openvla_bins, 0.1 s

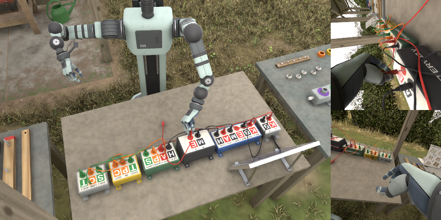R -447 -169 1333, 53 52 67, -6 81 -58, 14, tips 13 21 104, 13 58 105, 5 36 62, -9 33 56. L 123 111 1256, 24 95 21, 88 -30 36, 2, tips 11 -29 104, 13 -49 106, 5 -38 52, -8 -37 47. Base. Camera 1238, 0 -58 -81

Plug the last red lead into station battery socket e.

128 128 128 128 128 128 46 128 128 128 128 128 128 128 128 128 128 128 128 128 127 128 128 128 128 1 128 128 128 128 128 128 128 128 128 128 128 128 128 128 128
